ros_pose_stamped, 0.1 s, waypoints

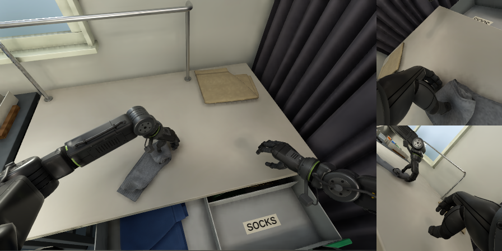R 385 -251 875, 37 29 -88, 69 55 47, 34, tips 13 16 104, 17 63 106, 3 63 105, -10 63 102, -23 64 92. L 459 82 802, -8 18 -98, -39 90 20, 43, tips 13 -12 105, 18 -67 105, 3 -67 106, -11 -67 102, -23 -69 92. Base. Head 0 53. Camera 127 -1 1392, 60 0 -80, 0 -100 0
right_pose: {position: {x: 0.3847, y: -0.2512, z: 0.8750}, orientation: {x: 0.422, y: 0.873, z: 0.220, w: 0.106}}
right_gripper: {position: 0.0344}
right_thumb: {thumb_x: 0.0126, thumb_y: 0.0156, thumb_z: 0.1045}
right_index: {index_x: 0.0175, index_y: 0.0625, index_z: 0.1055}
right_middle: {middle_x: 0.0033, middle_y: 0.0628, middle_z: 0.1051}
right_ring: {ring_x: -0.0102, ring_y: 0.0629, ring_z: 0.1022}
right_little: {little_x: -0.0229, little_y: 0.0641, little_z: 0.0921}
left_pose: {position: {x: 0.4593, y: 0.0818, z: 0.8022}, orientation: {x: 0.202, y: -0.974, z: -0.099, w: 0.020}}
left_gripper: {position: 0.0425}
left_thumb: {thumb_x: 0.0127, thumb_y: -0.0117, thumb_z: 0.1045}
left_index: {index_x: 0.0179, index_y: -0.0666, index_z: 0.1052}
left_middle: {middle_x: 0.0033, middle_y: -0.0671, middle_z: 0.1056}
left_ring: {ring_x: -0.0107, ring_y: -0.0669, ring_z: 0.1024}
left_little: {little_x: -0.0228, little_y: -0.0689, little_z: 0.0917}
base: {forward: 0.0000, left: 0.0000, turn_left: 0.000}
head: {pan: -0.001, tilt: 0.921}

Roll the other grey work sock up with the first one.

right_pose: {position: {x: 0.3850, y: -0.2518, z: 0.8746}, orientation: {x: 0.423, y: 0.873, z: 0.217, w: 0.107}}
right_gripper: {position: 0.0343}
right_thumb: {thumb_x: 0.0128, thumb_y: 0.0158, thumb_z: 0.1052}
right_index: {index_x: 0.0174, index_y: 0.0626, index_z: 0.1055}
right_middle: {middle_x: 0.0033, middle_y: 0.0625, middle_z: 0.1058}
right_ring: {ring_x: -0.0102, ring_y: 0.0630, ring_z: 0.1022}
right_little: {little_x: -0.0229, little_y: 0.0640, little_z: 0.0921}
left_pose: {position: {x: 0.4593, y: 0.0817, z: 0.7965}, orientation: {x: 0.203, y: -0.974, z: -0.099, w: 0.019}}
left_gripper: {position: 0.0433}
left_thumb: {thumb_x: 0.0128, thumb_y: -0.0118, thumb_z: 0.1046}
left_index: {index_x: 0.0181, index_y: -0.0669, index_z: 0.1053}
left_middle: {middle_x: 0.0034, middle_y: -0.0670, middle_z: 0.1056}
left_ring: {ring_x: -0.0104, ring_y: -0.0667, ring_z: 0.1029}
left_little: {little_x: -0.0228, little_y: -0.0690, little_z: 0.0917}
